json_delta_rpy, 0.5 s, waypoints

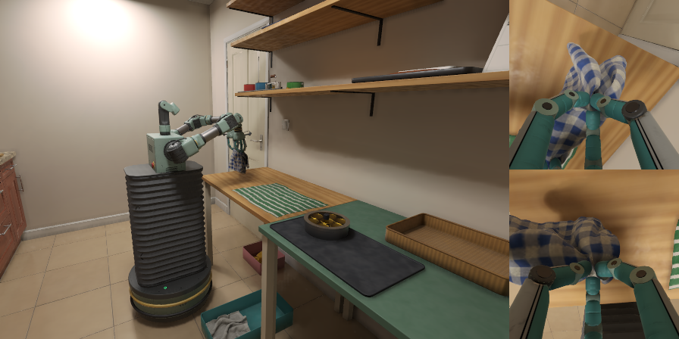R 578 50 212, 16 0 -99, -58 -81 -9, 3, tips 0 -11 144, 8 4 143, -8 3 142. L 595 205 211, 16 -1 -99, 58 81 9, 4, tips 0 3 145, 9 -9 146, -12 -8 142. Base. Camera -319 -1680 546, 49 84 -24, 86 -50 1

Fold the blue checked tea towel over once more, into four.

{"right": {"position": {"x": 13.7, "y": 2.8, "z": -0.4}, "rotation": {"roll": -1.1, "pitch": -0.7, "yaw": 5.8}, "grip": 0.05, "thumb": {"thumb_x": 0.0, "thumb_y": 17.3, "thumb_z": -10.1}, "index": {"index_x": -20.6, "index_y": -11.6, "index_z": -15.5}, "middle": {"middle_x": 19.7, "middle_y": -9.8, "middle_z": -14.3}}, "left": {"position": {"x": -3.0, "y": 4.1, "z": 0.5}, "rotation": {"roll": -1.2, "pitch": -0.7, "yaw": 5.9}, "grip": 0.09, "thumb": {"thumb_x": 0.0, "thumb_y": -20.6, "thumb_z": -14.4}, "index": {"index_x": -27.3, "index_y": 19.2, "index_z": -21.8}, "middle": {"middle_x": 15.5, "middle_y": 11.3, "middle_z": -11.2}}, "base": {"forward": -0.2, "left": -0.1, "turn_left": 0.0}}
